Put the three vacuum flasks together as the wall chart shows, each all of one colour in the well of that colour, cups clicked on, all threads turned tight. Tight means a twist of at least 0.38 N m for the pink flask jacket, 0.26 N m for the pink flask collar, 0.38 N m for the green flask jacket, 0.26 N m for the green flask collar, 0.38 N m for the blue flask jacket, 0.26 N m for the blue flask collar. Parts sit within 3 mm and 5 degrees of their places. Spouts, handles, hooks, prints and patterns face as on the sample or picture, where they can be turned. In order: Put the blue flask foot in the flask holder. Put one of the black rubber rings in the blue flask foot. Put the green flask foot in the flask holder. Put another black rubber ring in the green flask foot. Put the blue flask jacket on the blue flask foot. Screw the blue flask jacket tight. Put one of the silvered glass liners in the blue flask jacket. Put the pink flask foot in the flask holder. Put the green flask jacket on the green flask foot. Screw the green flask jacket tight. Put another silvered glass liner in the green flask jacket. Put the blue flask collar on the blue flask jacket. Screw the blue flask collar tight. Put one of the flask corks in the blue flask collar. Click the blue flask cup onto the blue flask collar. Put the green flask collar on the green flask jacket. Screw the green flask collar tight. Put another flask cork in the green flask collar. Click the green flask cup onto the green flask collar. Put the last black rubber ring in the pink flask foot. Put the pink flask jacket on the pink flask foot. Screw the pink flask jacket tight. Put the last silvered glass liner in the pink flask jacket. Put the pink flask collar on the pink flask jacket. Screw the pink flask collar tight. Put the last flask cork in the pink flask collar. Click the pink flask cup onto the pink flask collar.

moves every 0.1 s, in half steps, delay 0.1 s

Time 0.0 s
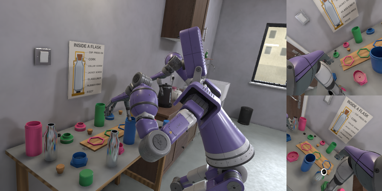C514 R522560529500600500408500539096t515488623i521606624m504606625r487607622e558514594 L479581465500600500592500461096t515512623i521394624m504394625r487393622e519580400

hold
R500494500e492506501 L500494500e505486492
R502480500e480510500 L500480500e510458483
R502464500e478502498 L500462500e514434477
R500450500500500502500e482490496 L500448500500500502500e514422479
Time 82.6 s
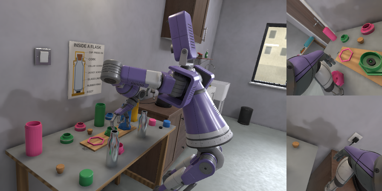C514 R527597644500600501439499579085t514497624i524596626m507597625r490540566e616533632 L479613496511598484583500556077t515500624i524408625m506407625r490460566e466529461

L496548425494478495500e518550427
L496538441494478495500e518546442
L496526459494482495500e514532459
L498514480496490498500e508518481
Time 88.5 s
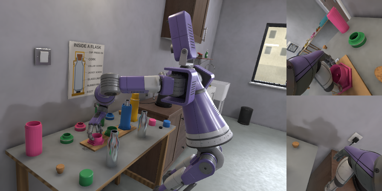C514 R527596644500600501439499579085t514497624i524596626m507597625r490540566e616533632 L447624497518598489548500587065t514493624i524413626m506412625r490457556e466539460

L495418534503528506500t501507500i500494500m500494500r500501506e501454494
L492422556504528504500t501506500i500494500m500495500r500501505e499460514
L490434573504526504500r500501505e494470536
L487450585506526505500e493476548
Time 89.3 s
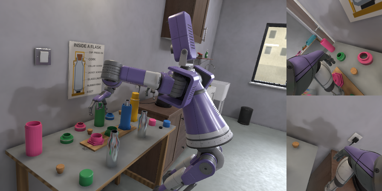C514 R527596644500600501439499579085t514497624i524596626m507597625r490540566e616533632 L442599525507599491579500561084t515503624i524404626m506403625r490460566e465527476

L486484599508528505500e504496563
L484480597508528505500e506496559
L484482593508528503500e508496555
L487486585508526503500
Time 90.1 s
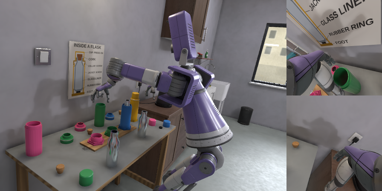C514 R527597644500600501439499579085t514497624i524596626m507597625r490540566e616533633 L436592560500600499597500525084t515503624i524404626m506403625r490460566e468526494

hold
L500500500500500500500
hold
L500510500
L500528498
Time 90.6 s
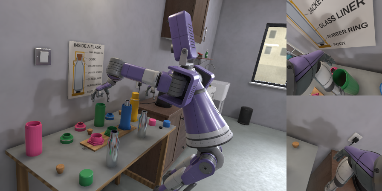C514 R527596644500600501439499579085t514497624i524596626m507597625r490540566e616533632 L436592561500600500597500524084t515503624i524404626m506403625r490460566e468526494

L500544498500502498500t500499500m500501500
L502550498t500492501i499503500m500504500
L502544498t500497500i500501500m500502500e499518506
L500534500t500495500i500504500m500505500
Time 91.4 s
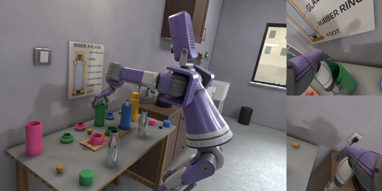C514 R527596644500600501439499579085t514497624i524596626m507597625r490540566e616533632 L437605560501600500597499524070t515496625i524410626m506411625r490460566e467532495

Lt500501500i500504500m500501500
Lt499500500i500499500
Lt500489500i500504500m500505500r500500499
Lt501478499i499508500m500510499r500500497
Lt502472497i499513500m500513498
L500498500m500513498r500500497
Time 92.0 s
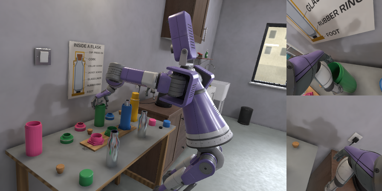C514 R527597644500600501439499579085t514497624i524596626m507597625r490540566e616533632 L437605560501600500597499524066t515493625i524412625m506413625r490460564e467532495

L500488500500494500500t501473497i499514500m500515498r500500497
L500472498500486500500
L511456487500480500500i499514499r500500497
L528444467500476500500r500499497
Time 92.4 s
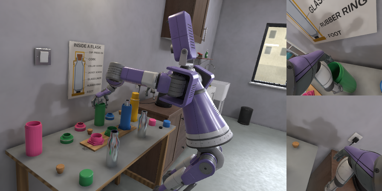C514 R527597644500600501439499579085t514497624i524596626m507597625r490540566e616533632 L437602560501600500595499530065t515493625i524412626m506413625r490460560e467530495

L544446446500476500500e496464463
L553462431500478500500e495468451
L562476422498476500500r500499498e495478449
L565486420498476500500e495490447
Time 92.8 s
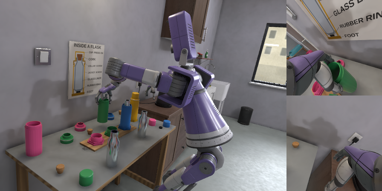C514 R527597644500600501439499579085t514497624i524596626m507597625r490540566e616533632 L447592548500600501589500546065t515493625i524413625m506413625r490459558e466524485

L562490422498476500500e499482454
L560492426498476498500e502472460
L555494433498476498500e503474470
Re500498502 L542496448498476498500e506472483
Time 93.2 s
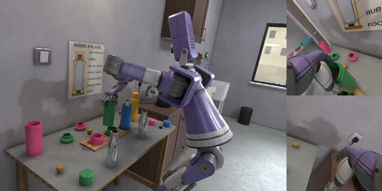C514 R527597644500600501439499579085t514497624i524596626m507597625r490540566e616533632 L460590531500600501579500561065t515493625i524413625m506413625r490458556e467519476

L525498468498482498500e505478492
Le504488502
hold
L500500500
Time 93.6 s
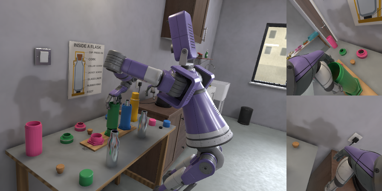C514 R527596644500600501439499579085t514497624i524596626m507597625r490540566e616532632 L465589526500600500573500569065t515493625i524413625m506413625r490458556e467516475

hold
L502502500
L504508500
L504514502
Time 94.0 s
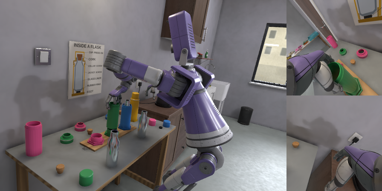C514 R527597644500600501439499579085t514497624i524596626m507597625r490540566e616532632 L465590526501600500573500569065t515493625i524413625m506413625r490458556e467517476

L502516502
L500518500
L500520500
L500520500
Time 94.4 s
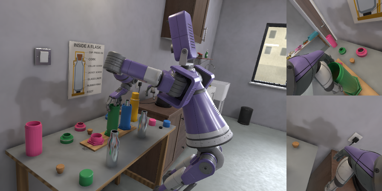C514 R527597644500600501439499579085t514497624i524596626m507597625r490540566e616532632 L465594526501600500573500569065t515493625i524413625m506413625r490458556e467519477

L500520500
L500516500
L500512500
L500508500
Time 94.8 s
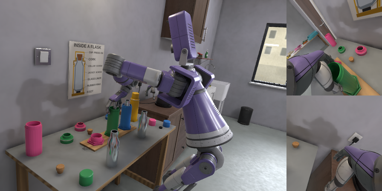C514 R527596644500600501439499579085t514497624i524596626m507597625r490540566e616532632 L465597526501600500573500569065t515493625i524413625m506413625r490458556e466521478

hold
hold
L500506498500540500500t503473497i498514500m501514498r500499500
L500506498500580500500e503486452
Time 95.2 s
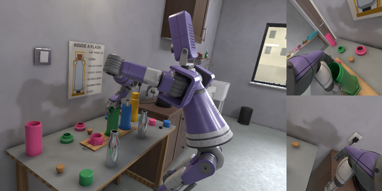C514 R527597644500600501439499579085t514497624i524596626m507597625r490540566e616532632 L465598526500600500575500566065t515493625i524413625m505413625r490458556e466521476

L500506498500600500500
L500508500500608500500
L500508500500614500500e518526379
L500508500500614500500t500473496e529542370
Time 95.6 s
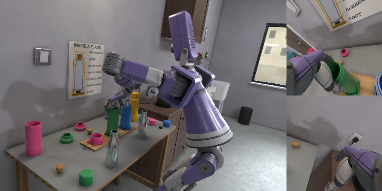C514 R527597644500600501439499579085t514497624i524596626m507597625r490540566e616532632 L465598526500600500600500498065t517493625i524413626m506413625r490457556e469521456

L500508498498612500500
L502508498500610500500
L502508498500602500500
Re500500500 L502508498500586500500e524496462
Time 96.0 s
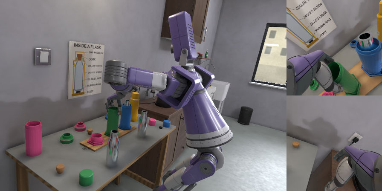C514 R527596644500600501439499579085t514497624i524596626m507597625r490540566e616533632 L465598526499600499567500426065t516493624i524413626m506413625r490457556e477526435

Re500500502 L500508498500578498500e512484485
L500508498500572498500e504490498
L500508500500566500500e498506500
L500508500500562500500e491526505
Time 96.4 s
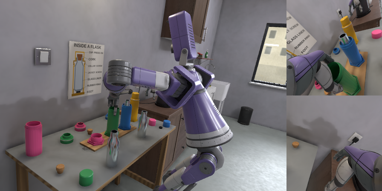C514 R527597644500600501439499579085t514497624i524596626m507597625r490540566e616533632 L465598526499600500518500402065t516493624i524413626m506413625r490457556e478524433

Re500500498 L500508498498568500500e487540511
Re500500498 L500508498498578500500e482546522
L500508500500586498500e476544534
L500508500500590498500
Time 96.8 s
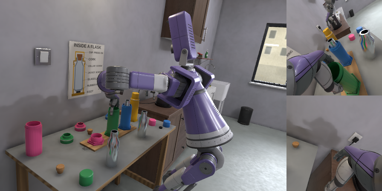C514 R527597644500600501439499579085t514497624i524596626m507597625r490540566e616533632 L465598526498600500466500406065t516493624i524413626m506413625r490457556e475532437

L500508500500592500500t500478498i499511499m501511498
L502506500498564500500t500492500i499504500m500504500
L500506500498524500500t500501500i500499500m500499500
L500504498t500501500
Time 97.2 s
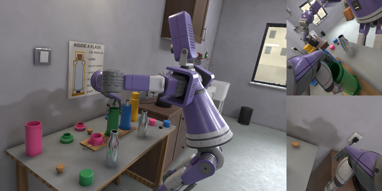C514 R527597644500600501439499579085t514497624i524596626m507597625r490540566e616533632 L465598526499600501424500435066t517494624i524412625m506413625r490457556e470535446

Lt499501500i500498500m500498500
Lt499502500i500498500m500498500
Lt499505500i500495500m500495500r500500501
Lt499506500i500494500m501493500r500502505
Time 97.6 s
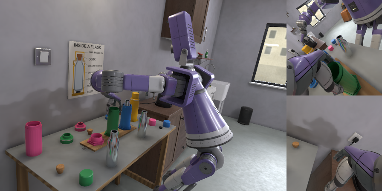C514 R527597644500600501439499579085t514497624i524596626m507597625r490540566e616533632 L465598526499600501424500435071t516496624i524410626m506410625r490457556e470535446

L500500500500496500500t499504500i500496500m501496500r500501505
L500500500500470500500i499500500r500501505
L500500500500438500500i500501500m500501500r500501505e521490456
L500500498500420500500t500499500
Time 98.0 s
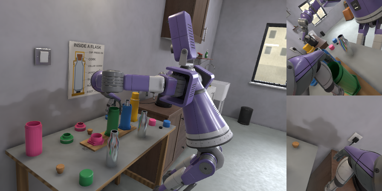C514 R527597644500600501439499579085t514497624i524596626m507597625r490540566e616533632 L465599526499600500435499424081t515501624i524405626m506405625r490458562e473534442

L500500498500414500500r500501503
L502502500502414498500
L502500502502418498500e522490466
L502500500500424498500
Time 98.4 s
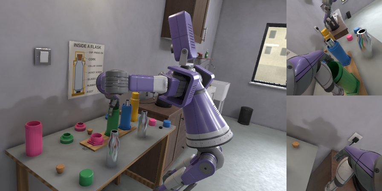C514 R527596644500600501439499579085t514497624i524596626m507597625r490540566e616532632 L465599526499600500491500400080t515500624i524406626m506406625r490460566e478532432

L502500500500424500500e510514485
L500500500500420500500
L498500500502416500500
L498500502502412500500
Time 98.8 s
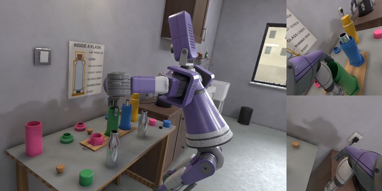C514 R527597644500600501439499579085t514497624i524596626m507597625r490540566e616533632 L465599526500600499547499412080t515500624i524406626m506406625r490460566e478535431

L498500502500400500500
L498498502500392500500e453502586
L498500502500390502500
L498500502500388502500
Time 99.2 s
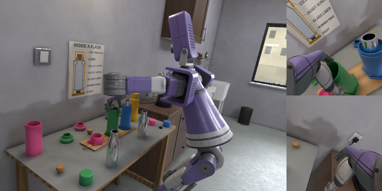C514 R527596644500600501439499579085t514497624i524596626m507597625r490540566e616533632 L465599526501600501595500467080t515500624i524406626m506406625r490460566e470537448

L500502500498388500500e468502619
L502502500498394498500e477472608
L500498500498408500500t500498500e488452593
L500498500498428500500t500494500i500504500m500505500e497452570
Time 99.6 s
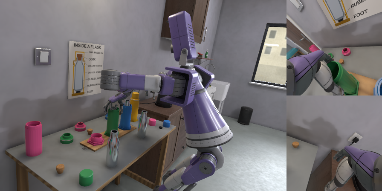C514 R527597644500600501439499579085t514497624i524596626m507597625r490540566e616533633 L465599526500600502590499544080t515500624i524406626m506406625r490460566e465533469

L500498500498452500500t500494500e500464542
L500500498498476500500t500495500i500504500m500505500
L500502498i500504500m500504500e501494512
Lt500493500i500502500e501492506
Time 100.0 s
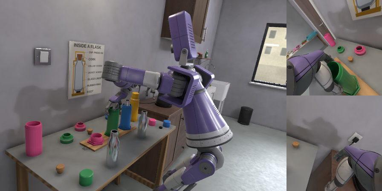C514 R527597644500600501439499579085t514497624i524596626m507597625r490540566e616533632 L465599526500600500572500569070t515495624i524410626m506411625r490460566e465528476

Lt500483499i499506500m500507499r500500498
Lt501474497i499511500m500511498r500500497
Lt501478498i499510500
L500500500500524500500t501475497i499511500m500512498r500500497
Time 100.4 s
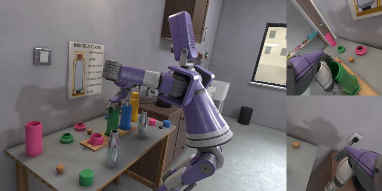C514 R527597644500600501439499579085t514497624i524596626m507597625r490540566e616533632 L465599526500600500573500569066t515492624i524411625m506411625r490460563e465528476

L498500500500562500500i499512500m500513498r500500497
L498500498500592500500t501475497e507484434
L500500498500606500500r500500497
L500502500500608500500e520492400
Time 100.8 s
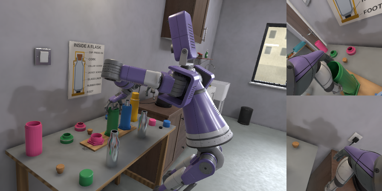C514 R527596644500600501439499579085t514497624i524596626m507597625r490540566e616532632 L465599526500600500597500525065t516492624i524412625m506412625r490460560e467525463

L500502500500610500500
L500500500502612500500r500499498e540502384
L500500500502612500500
L500502500500602500500
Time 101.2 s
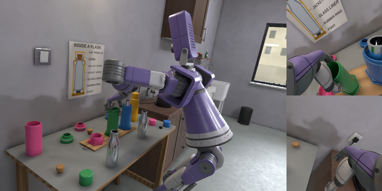C514 R527597644500600501439499579085t514497624i524596626m507597625r490540566e616533632 L465599526500600500584499446065t516492624i524412625m506412625r490459558e474525440

L500502500500586500500r500499499
Re500500502 L500502500502578500500e517484476
L500502500502572498500
L498502500500566500500e500494502
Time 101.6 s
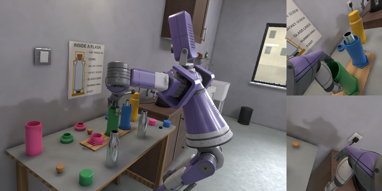C514 R527596644500600501439499579085t514497624i524596626m507597625r490540566e616533632 L465599526500600500535500407065t516492624i524412625m506412625r490458556e478523434

L498502500500562500500e496520502
L498502500500562500500e492534503
Re502506498 L500502500500572500500e486544515
L502500500500584500500e479548530
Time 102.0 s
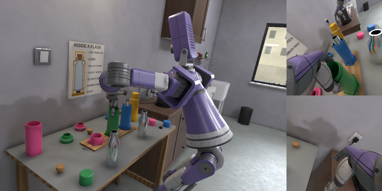C514 R527597644500600501439499579085t514497624i524596626m507597625r490540566e617534632 L465599526500600500489500401065t516492624i524412625m506412625r490458556e476529435

L502500500500588500500
L502502500500594500500
L502500502500578500500t500486499i499506500m500507499
L502498502500542500500t500499500i500501500m500501500
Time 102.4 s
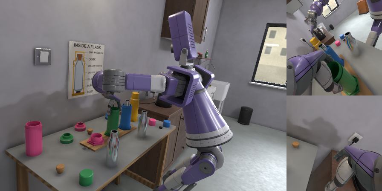C514 R527597644500600501439499579085t514497624i524596626m507597625r490540566e616533632 L465599526500600500431500428065t516492624i524412625m506412625r490458556e471534446

Lt500501500i500499500m500499500
Lt500501500i500498500m500498500
Lt499501500i500497500m500497500
Lt500502500i500497500m500497500
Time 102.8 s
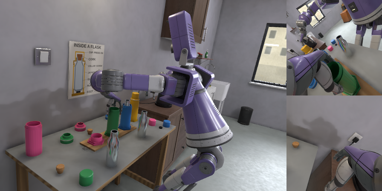C514 R527596644500600501439499579085t514497624i524596626m507597625r490540566e616533632 L465599526500600500423500436070t516495624i524409625m506410625r490458556e470534447

Lt499508500i500494500m500495500r500501503
Li500497500m500497500r500501505
L500500498500478500500t499504500i500499500r500502506
L498500498500446500500t500499500m501500500r500501506
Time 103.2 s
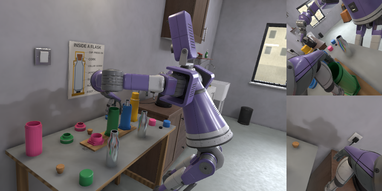C514 R527597644500600501439499579085t514497624i524596626m507597625r490540566e616533632 L465599526500600500427500431082t515502624i524405626m506406625r490459561e471534446

L498500498500422500500i500501500e528490441
L500500500500412500500r500500503
L502500500502414500500
L502500500502420500500
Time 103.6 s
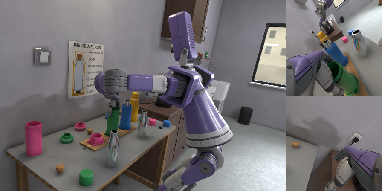C514 R527596644500600501439499579085t514497624i524596626m507597625r490540566e616533632 L465599526499600500479499402080t515501624i524406626m507406625r490460565e477533434

L502500500500424500500
L500500500500426498500
L500500500500426500500
L500500502500424500500
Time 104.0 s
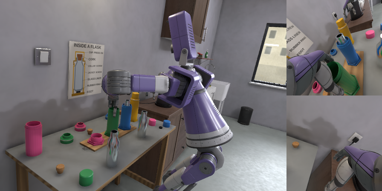C514 R527596644500600501439499579085t514497624i524596626m507597625r490540566e616533632 L465599526500600499534499406080t515501624i524406626m507406625r490460566e479533431

L498500502502420500500
L498500502502408500500e473506545
L498498502500396500500
L498498502500392502500e452500598
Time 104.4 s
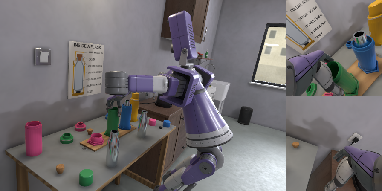C514 R527596644500600501439499579085t514497624i524596626m507597625r490540566e616533632 L465599526501600500585500447080t515501624i524406626m507406625r490460566e474534439

L498502502500390502500
L498500500500388500500e464508619
L500502500498388498500e472500616
L502500500498398500500e483474605
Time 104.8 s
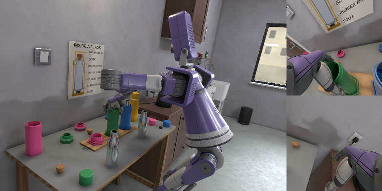C514 R527597644500600501439499579085t514497624i524596626m507597625r490540566e616533632 L465599526500600502597499526080t515501624i524406626m507406625r490460566e466535462

L502498500498416500500t500496500i500502500m500503500e493454584
L500500500498440500500t500494500i500504500m500505500e500456560
L500500500498462500500t500494500i500504500m500505500e502470538
L500498500498482500500t500496500i500504500m500505500
